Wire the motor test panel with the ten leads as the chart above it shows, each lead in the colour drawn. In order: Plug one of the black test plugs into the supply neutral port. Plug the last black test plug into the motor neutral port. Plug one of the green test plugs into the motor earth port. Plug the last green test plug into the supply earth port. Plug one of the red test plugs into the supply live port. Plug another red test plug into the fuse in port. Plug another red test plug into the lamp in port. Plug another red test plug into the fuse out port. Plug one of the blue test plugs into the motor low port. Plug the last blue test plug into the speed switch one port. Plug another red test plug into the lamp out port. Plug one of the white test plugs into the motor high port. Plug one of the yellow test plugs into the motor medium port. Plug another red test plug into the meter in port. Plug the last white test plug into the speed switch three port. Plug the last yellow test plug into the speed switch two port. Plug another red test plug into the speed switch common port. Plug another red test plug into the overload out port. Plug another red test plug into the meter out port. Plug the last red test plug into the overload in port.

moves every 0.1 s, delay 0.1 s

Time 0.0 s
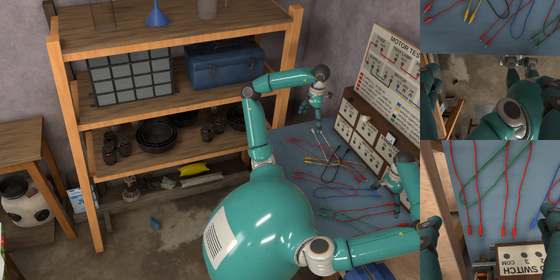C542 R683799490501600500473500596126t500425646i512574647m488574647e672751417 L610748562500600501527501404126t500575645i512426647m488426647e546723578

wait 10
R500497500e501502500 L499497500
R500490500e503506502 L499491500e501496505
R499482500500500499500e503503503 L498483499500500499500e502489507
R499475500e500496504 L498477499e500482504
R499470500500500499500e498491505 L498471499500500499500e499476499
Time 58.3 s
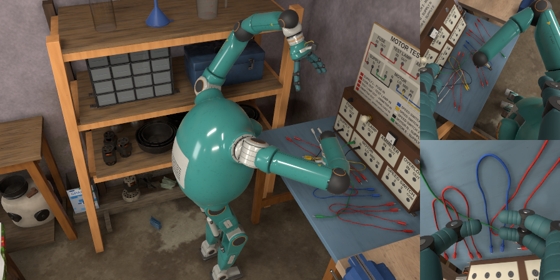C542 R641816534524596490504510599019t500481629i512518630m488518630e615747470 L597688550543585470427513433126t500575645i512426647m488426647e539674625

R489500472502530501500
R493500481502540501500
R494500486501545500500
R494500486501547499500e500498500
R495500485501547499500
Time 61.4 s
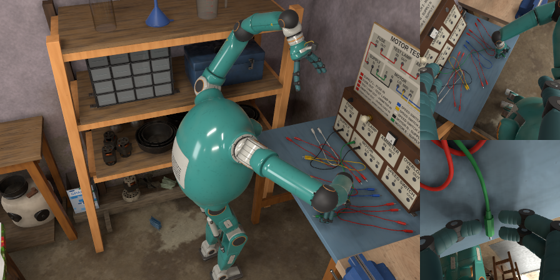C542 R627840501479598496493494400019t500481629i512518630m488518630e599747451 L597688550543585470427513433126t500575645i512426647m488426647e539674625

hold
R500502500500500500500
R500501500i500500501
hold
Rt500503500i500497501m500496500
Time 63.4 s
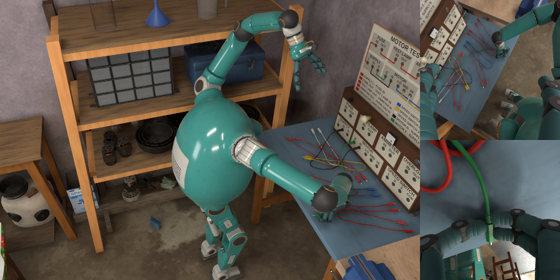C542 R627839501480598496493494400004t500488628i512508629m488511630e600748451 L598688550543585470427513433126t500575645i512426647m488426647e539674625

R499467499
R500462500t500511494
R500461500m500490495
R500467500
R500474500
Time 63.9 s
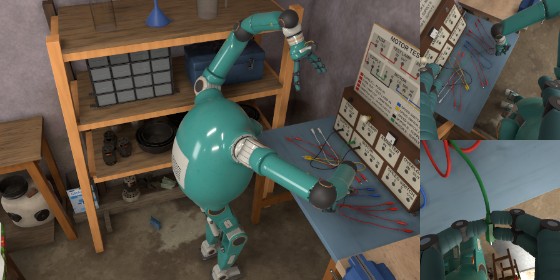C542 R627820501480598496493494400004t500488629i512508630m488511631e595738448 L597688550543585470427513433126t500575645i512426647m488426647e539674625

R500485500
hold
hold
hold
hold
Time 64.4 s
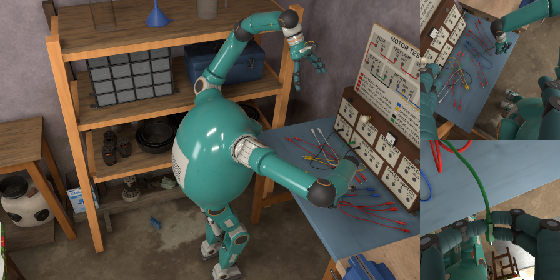C542 R627816501480598496493494400004t500488629i512508630m488511631e594737448 L597688550543585470427513433126t500575645i512426647m488426647e539674625

hold
B501500503
B505499513
B512497529
B519495546
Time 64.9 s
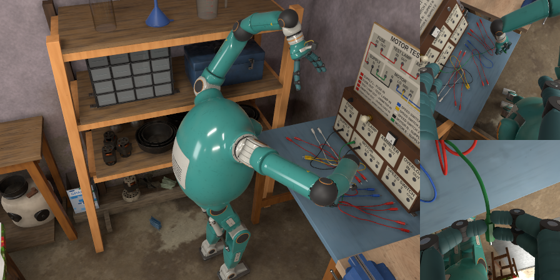C542 R629816504480598495495494400004t500488629i512508630m488511631e596737449 L598688552544585471429513431126t500575645i512426647m488426647e539674625

B525494558
B528494566
B529494569
B527495566
B524495558
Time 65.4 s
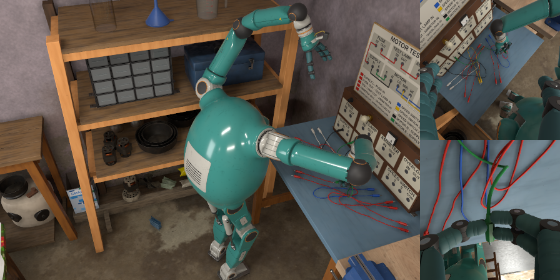C542 R656816538481598490520494402004t500488629i512508630m488510631e639737478 L614688578550585483448513415126t500575645i512426647m488426647e537674633

B519496547
B512497531
B505499514
hold
hold
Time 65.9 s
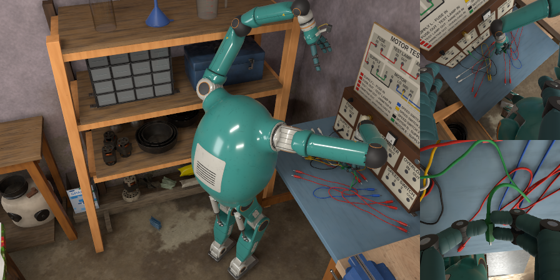C542 R664816553483598488530494405004t500488629i512508630m488510631e653737492 L618688589551585488457513411126t500575645i512426647m488426647e536674636

hold
hold
hold
hold
hold
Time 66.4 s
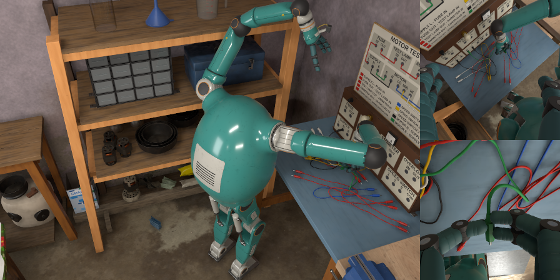C542 R664816553483598488530494405004t500488629i512508630m488510631e652737492 L618688588551585488457513411126t500575645i512426647m488426647e536674636

hold
hold
hold
R500500510
R500500521500497500500
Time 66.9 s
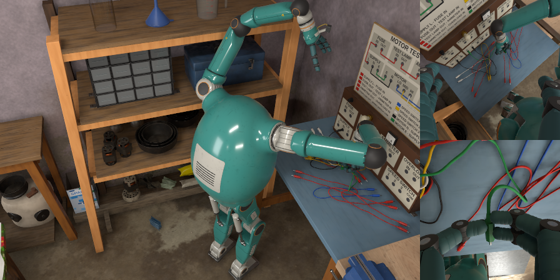C542 R664816553483598488530494405004t500488629i512508630m488510631e652737492 L618688588551585488457513411126t500575645i512426647m488426647e536674636

R501500530500482500500
R500500534501466501500
R499500535501458501500
R498500534500456501500t500512492i500490494m500489494
R498500534500455501500t500514491i500488493m500488493
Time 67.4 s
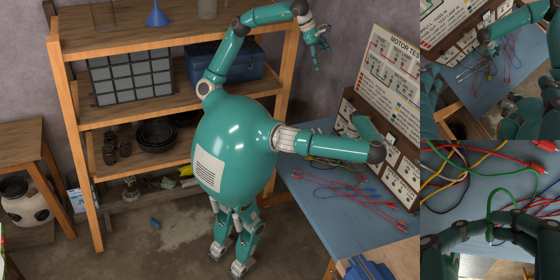C542 R664816572490598481577495436004t500488629i512508630m488510631e661747510 L618688588551585488457513411126t500575645i512426647m488426647e536674636

R498500535501455501500t500515490i500487492m500487492e509509537
R498500534501455501500t500516490m500486492e506506535
R498500533500455501500i500487492e505505533
R498500533500455501500
R498501533500455501500
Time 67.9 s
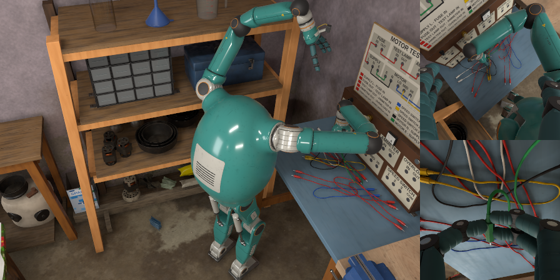C542 R663816588504598478600497507004t500488629i512508630m488511631e664750525 L618688588551585488457513411126t500575645i512426647m488426647e536674636

R499499534500455500500
R499500534500455500500
R499500533500455500500
R501500533499455500500e498498521
R504501533499456500500e497496519
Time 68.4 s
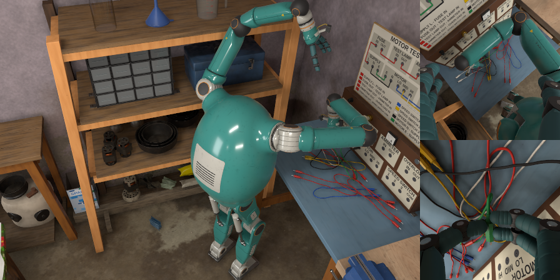C542 R663816608520597488555499583004t500488629i512508630m488511631e664752542 L618688588551585488457513411126t500575645i512426647m488426647e536674636

R507502532499455500500
R512507527500455500500
R517514522500457500500
R520519516500463500500
R521522512500470499500
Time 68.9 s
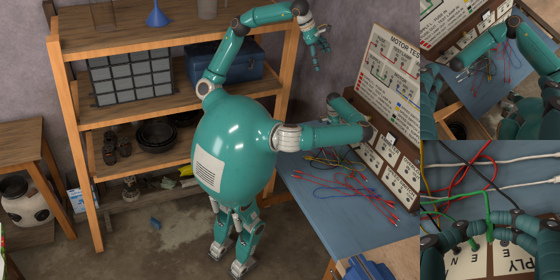C542 R670821622523597504480501598004t500488629i512508630m488511631e663754546 L618688588551585488457513411126t500575645i512426647m488426647e536674636

R519520507500483499500
R514515504
R508508503t500515490i500487493m500487492
Rt500511493i500490495m500489494
hold
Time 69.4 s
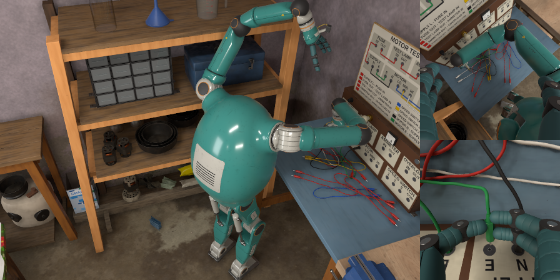C542 R677828625523597507466501594004t500488629i512508630m488511631e663757547 L618688588551585488457513411126t500575645i512426647m488426647e536674636

hold
Rt500512493
R501500500500500501500
R505499501499502505500
R509499502499503507500
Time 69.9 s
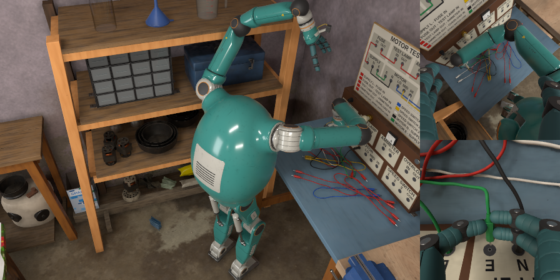C542 R677828625522597507466501594004t500488629i512508631m488510631e663757547 L618688588551585488457513411126t500575645i512426647m488426647e536674636

R509499502499502505500
R506500502
R504500502
R504500502
R505499502
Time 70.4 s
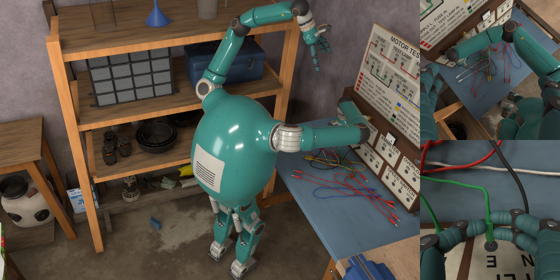C542 R681828626516599505469500595004t500488629i512508631m488510631e662758550 L618688588551585488457513411126t500575645i512426647m488426647e536674636

R506499502
R509500502t500512492i500489494
R511500503t500514491i500488493m500488493
R512500504t500515490i500487492m500486492
R514499504t500516489i500486492
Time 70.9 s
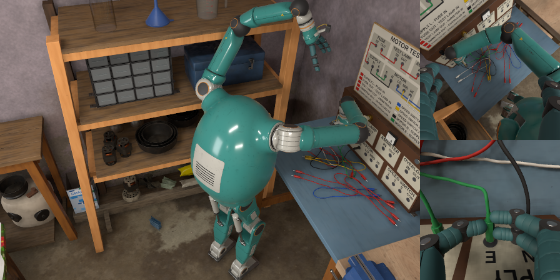C542 R683828627515599505468500595004t500488630i512508631m488510631e662758552 L617688588551585488457513411126t500575645i512426647m488426647e536674636

R515499504m500486492
R514499503e500496504
hold
R513499503
R508499501
